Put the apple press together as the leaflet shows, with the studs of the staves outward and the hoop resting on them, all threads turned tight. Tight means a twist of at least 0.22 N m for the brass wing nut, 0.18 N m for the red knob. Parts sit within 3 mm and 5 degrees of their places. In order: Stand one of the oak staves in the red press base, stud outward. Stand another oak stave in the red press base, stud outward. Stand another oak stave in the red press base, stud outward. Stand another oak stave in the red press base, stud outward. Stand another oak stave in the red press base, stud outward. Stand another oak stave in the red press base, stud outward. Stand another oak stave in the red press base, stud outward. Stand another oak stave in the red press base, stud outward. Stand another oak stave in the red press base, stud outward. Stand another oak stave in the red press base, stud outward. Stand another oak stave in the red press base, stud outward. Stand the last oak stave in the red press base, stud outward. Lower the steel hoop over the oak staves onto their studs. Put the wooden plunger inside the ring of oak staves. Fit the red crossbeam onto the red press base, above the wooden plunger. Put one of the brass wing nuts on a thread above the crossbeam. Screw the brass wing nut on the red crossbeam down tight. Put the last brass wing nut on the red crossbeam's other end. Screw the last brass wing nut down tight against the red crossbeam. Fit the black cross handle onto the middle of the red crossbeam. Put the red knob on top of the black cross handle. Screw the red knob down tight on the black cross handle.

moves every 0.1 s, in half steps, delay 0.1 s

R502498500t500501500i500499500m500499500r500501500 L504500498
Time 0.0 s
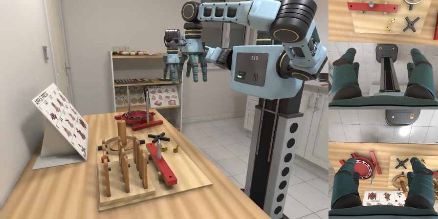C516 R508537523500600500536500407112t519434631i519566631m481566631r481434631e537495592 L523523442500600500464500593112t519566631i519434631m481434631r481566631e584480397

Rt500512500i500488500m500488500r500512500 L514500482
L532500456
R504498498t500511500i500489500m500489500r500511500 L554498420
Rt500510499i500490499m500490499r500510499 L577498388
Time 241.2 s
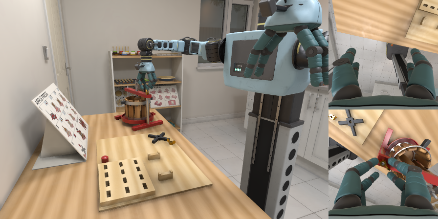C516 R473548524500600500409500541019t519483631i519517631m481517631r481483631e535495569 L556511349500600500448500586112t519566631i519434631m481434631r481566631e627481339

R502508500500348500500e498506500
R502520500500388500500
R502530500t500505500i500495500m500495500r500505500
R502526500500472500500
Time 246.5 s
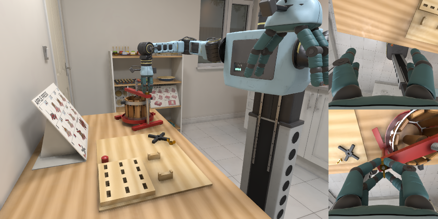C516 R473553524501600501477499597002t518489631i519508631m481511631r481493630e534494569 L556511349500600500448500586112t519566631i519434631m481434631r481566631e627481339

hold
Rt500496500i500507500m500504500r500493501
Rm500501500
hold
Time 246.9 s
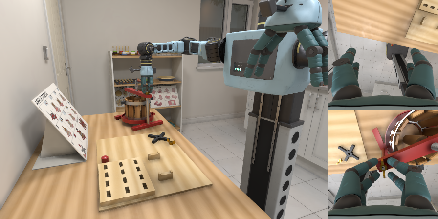C516 R473553524501600501477499597020t518481631i519517631m481518631r481483630e534494569 L556511349500600500448500586112t519566631i519434631m481434631r481566631e627481339

R502494500
R502470500500498500500
R503440495500492500500
R511414470500472500500
R521408438500450500500
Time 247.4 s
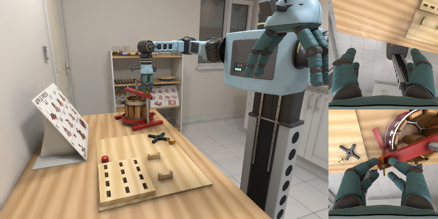C516 R473550523501600501476500597021t518482631i519518631m481518631r481482631e534494569 L556511349500600500448500586112t519566631i519434631m481434631r481566631e627481339

R531438400500426500500
R538480372500410500500
R542522358500396500500
R544548355500388500500
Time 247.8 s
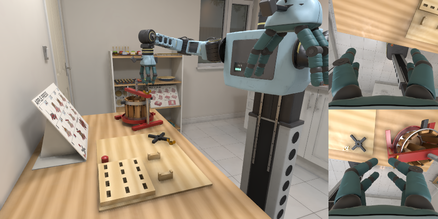C516 R477539511500600501446499584021t518482631i519518631m481518631r481482631e528496566 L556511349500600500448500586112t519566631i519434631m481434631r481566631e627481339

R544566357498382500500
R545578359498378498500
R545586361498376498500e418546420
R543590364498374498500e421546407
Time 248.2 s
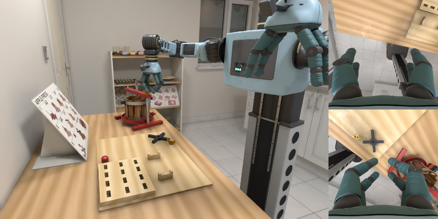C516 R483548488500600501407499537021t518482631i519518631m481518631r481482631e515501557 L556511349500600500448500586112t519566631i519434631m481434631r481566631e627481339

R542596368498376500500
R540600370498380500500
R539604374498388500500
R538608381498398500500
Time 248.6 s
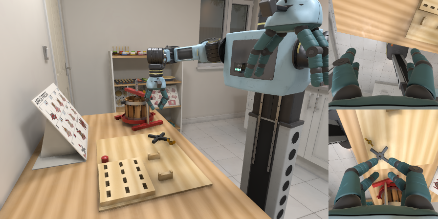C516 R489562468500600501404500471021t518482631i519518631m481518631r481482631e503509542 L556511349500600500448500586112t519566631i519434631m481434631r481566631e627481339

R535610399498414500500
R528606421496432501500
R518578450496456501500
hold
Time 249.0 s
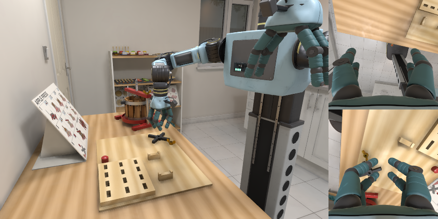C516 R494579450500600501430501429021t518482631i519518631m481518631r481482631e497518526 L556511349500600500448500586112t519566631i519434631m481434631r481566631e627481339

R505518493
hold
hold
R502502502500500500500
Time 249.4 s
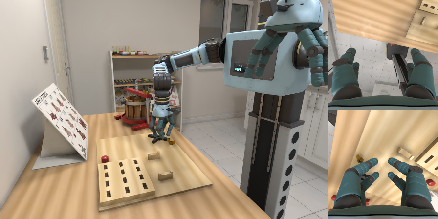C516 R495585447500600500437500422021t518482631i519518631m481518631r481482631e497520523 L556511349500600500448500586112t519566631i519434631m481434631r481566631e627481339

R504496501
R513476508
R529456520500496500500
R561454543500494500500
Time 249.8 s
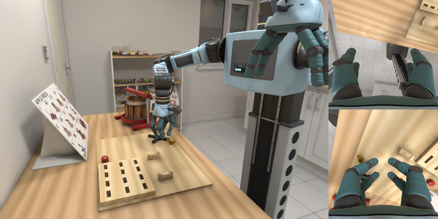C516 R496583448500600500437500422021t518482631i519518631m481518631r481482631e497520524 L556511349500600500448500586112t519566631i519434631m481434631r481566631e627481339

R589468563500492500500
R593508564500492500500
R579542554502492500500
R550548537502494498500
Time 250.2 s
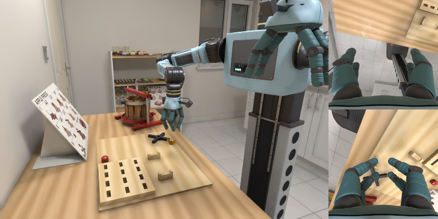C516 R508580456499600499440499420021t518482631i519518631m481518631r481482631e499518531 L556511349500600500448500586112t519566631i519434631m481434631r481566631e627481339

hold
R511512508
hold
R504500501
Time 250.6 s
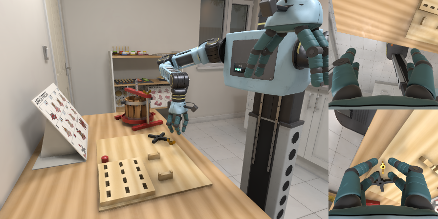C516 R512585459500600500442500418021t518482631i519518631m481518631r481482631e501519534 L556511349500600500448500586112t519566631i519434631m481434631r481566631e627481339

hold
R500504502t500503500i500497500m500497500r500503500
R500528502t500502500i500496499m500495499r500505499
R502554502t500503500i500497500m500497500r500502500
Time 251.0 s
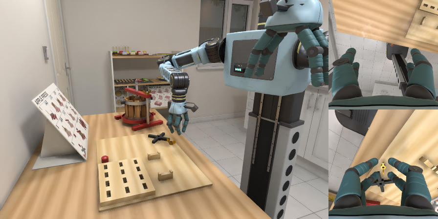C516 R513586459500600500442500418018t518483631i519517631m481517631r481483631e501520534 L556511349500600500448500586112t519566631i519434631m481434631r481566631e627481339

R502570502i500497500m500496499r500504499
R503570504t500499500i500502500m500501500r500499500
R500556502t500502500i500496499m500496499r500505499
R503544504t500504501i500497501m500497501r500504501
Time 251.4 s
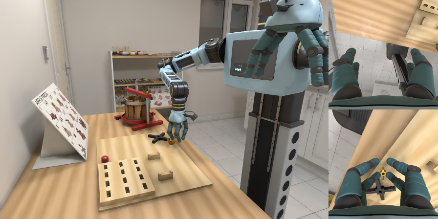C516 R513596459500600501442501418015t518484631i519515630m481514630r481486631e502523533 L556511349500600500448500586112t519566631i519434631m481434631r481566631e627481339

R502526502i500497501
Rt500504500i500497501m500497501r500503501
Rt500506500i500496500m500496500r500505500
Rt500506500i500495500m500495500r500506500
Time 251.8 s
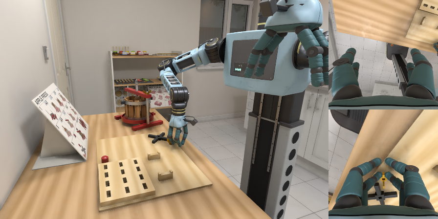C516 R513600459500600500442500418007t518489631i519512631m481511631r481490631e502525532 L556511349500600500448500586112t519566631i519434631m481434631r481566631e627481339

Rt500505500i500495500m500497500r500503500
Rt500504499i500495500m500500499r500500499
Ri500497499m500495498r500506498
Rt500505497i500493496m500490496r500511495
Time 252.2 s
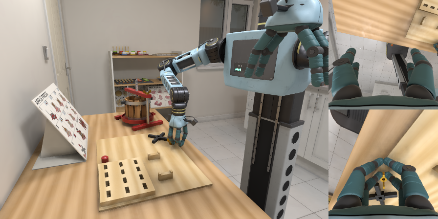C516 R513600459500600500442500418000t518494631i519508632m481510632r481491632e502525532 L556511349500600500448500586112t519566631i519434631m481434631r481566631e627481339

R503498495t500503498i500496497m500493497r500508497
R505498491m500494498
R506498485
R508498485
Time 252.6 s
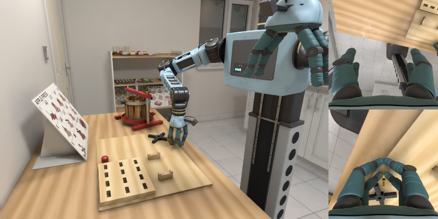C516 R513600459500600500442500418000t518495630i519507630m481509631r481493632e502525532 L556511349500600500448500586112t519566631i519434631m481434631r481566631e627481339

R506498489
hold
hold
R502500500t500502499i500497498
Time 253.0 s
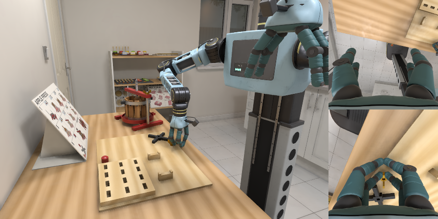C516 R514600457500600500442500418000t518495630i519507630m481509632r481493632e502526530 L556511349500600500448500586112t519566631i519434631m481434631r481566631e627481339

hold
hold
Ri500497499
Rr500506497
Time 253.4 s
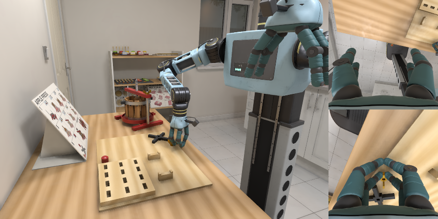C516 R514600456500600500442500418000t518495630i519508630m481509632r481493632e502526530 L556511349500600500448500586112t519566631i519434631m481434631r481566631e627481339

Rt500499500i500499500m500496498r500503498
R500498502t500493500i500504500m500502499r500497499
Rt500490501i500507501m500505500r500493500
Rm500506500r500493500
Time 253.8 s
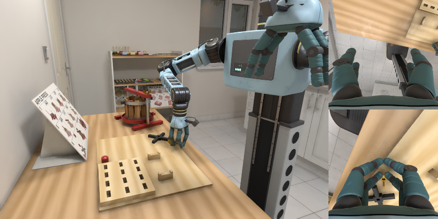C516 R514600457500600500442500418002t518491630i519509630m481510631r481491631e502526530 L556511349500600500448500586112t519566631i519434631m481434631r481566631e627481339

hold
Rm500502500
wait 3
R502494502
R502474502
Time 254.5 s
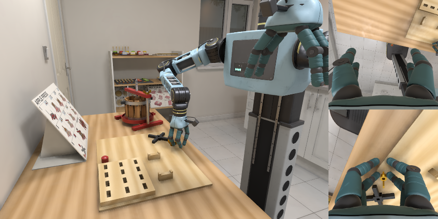C516 R514600457500600500442500418014t518485631i519515631m481515631r481485631e502526530 L556511349500600500448500586112t519566631i519434631m481434631r481566631e627481339

R498448502t500497500i500503500m500503500r500497500
R486416512
R471400523
R462426530
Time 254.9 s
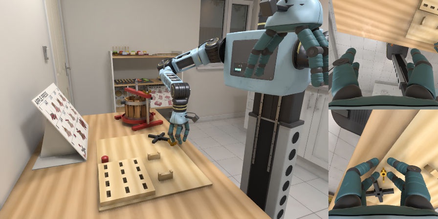C516 R513593457500600500442500418018t518483631i519517631m481517631r481483631e501524531 L556511349500600500448500586112t519566631i519434631m481434631r481566631e627481339

R460464531
R471494523
R482502515
hold
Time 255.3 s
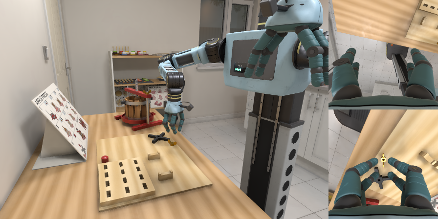C516 R508585461500600500442500418020t518482631i519518631m481518631r481482631e502518537 L556511349500600500448500586112t519566631i519434631m481434631r481566631e627481339

hold
hold
hold
R502528500
R502554500
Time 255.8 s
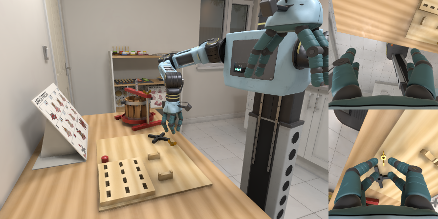C516 R507585462500600500442500418020t518482631i519518631m481518631r481482631e502518537 L556511349500600500448500586112t519566631i519434631m481434631r481566631e627481339

R502572500
R500570500
R500558502
R503544504t500506500i500495500m500494500r500506500
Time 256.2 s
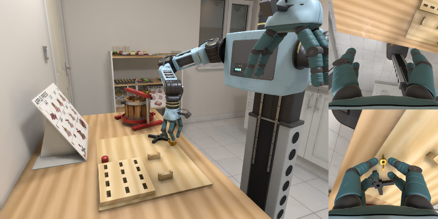C516 R506594462500600500442501418020t518482631i519518631m481518631r481482631e502521536 L556511349500600500448500586112t519566631i519434631m481434631r481566631e627481339

R502526502
Rt500506500i500495500r500506500
Rt500506500i500495500m500494500r500506500
Rt500506500i500495500m500494500r500506500
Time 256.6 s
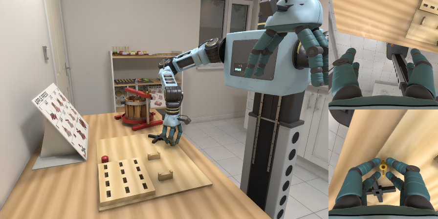C516 R506600462500600500442500418010t518487631i519514631m481513631r481487631e503523535 L556511349500600500448500586112t519566631i519434631m481434631r481566631e627481339

Rt500506500i500495500m500494500r500506500
Rt500505500i500495500m500494500r500506500
Rt500503499i500495498m500495498r500505498
R500494502t500508496i500488494m500488494r500512494
R498468502500502500500t500512493i500481490m500481489r500519489
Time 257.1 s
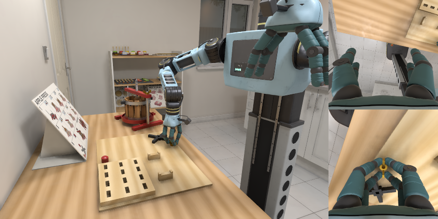C516 R507600462500600500442500418001t518493632i519510632m481509632r481491632e503523535 L556511349500600500448500586112t519566631i519434631m481434631r481566631e627481339

R489434508500506500500t500512493i500481490m500480489r500520489
R466400526500514500500r500519489
R439380548500524500500
R418374570500534500500
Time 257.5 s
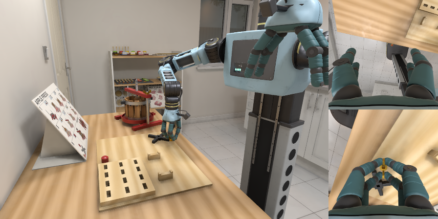C516 R505592463500600500440500420000t518494631i519509631m481508631r481493631e503520537 L556511349500600500448500586112t519566631i519434631m481434631r481566631e627481339

R404376586500542500500
R398382595500546500500
R397388603500550500500
R398392609502554500500
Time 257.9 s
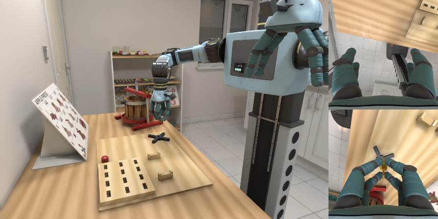C516 R491573474500600500425500434000t518494630i519508631m481508631r481493631e508509549 L556511349500600500448500586112t519566631i519434631m481434631r481566631e627481339

R401394615502556500500
R404398623502558500500
R407402626500558500500
R410406632500560502500
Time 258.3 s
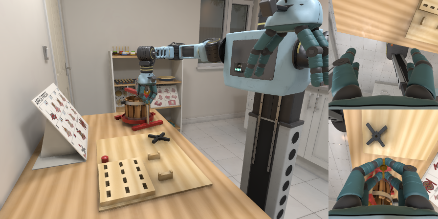C516 R475557492500600500409500458000t518494630i519508631m481508631r481493631e515502557 L556511349500600500448500586112t519566631i519434631m481434631r481566631e627481339

R412410637500560502500
R417416643502560502500
R420420646502560500500
R425426652502560500500
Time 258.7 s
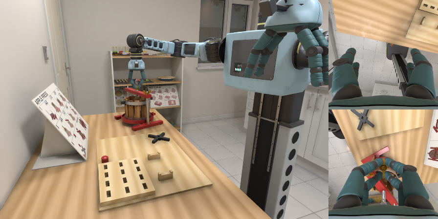C516 R460543512500600499401500489000t518494630i519508631m481508631r481493631e519499561 L556511349500600500448500586112t519566631i519434631m481434631r481566631e627481339

R430434657502558500500
R435446662502556502500
R439458668502554502500
R448482670502550502500e469496472
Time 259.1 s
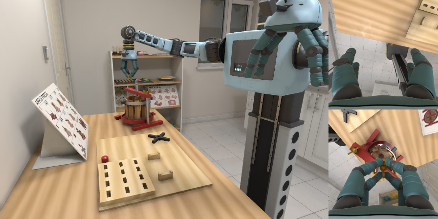C516 R448532536500600499402501520000t518494630i519508631m481508631r481493631e518498560 L556511349500600500448500586112t519566631i519434631m481434631r481566631e627481339

R456508669502548502500e466496467
R470550644504542499500e474500476
R482584614504536501500e483508484
R491592572504526501500e495512497
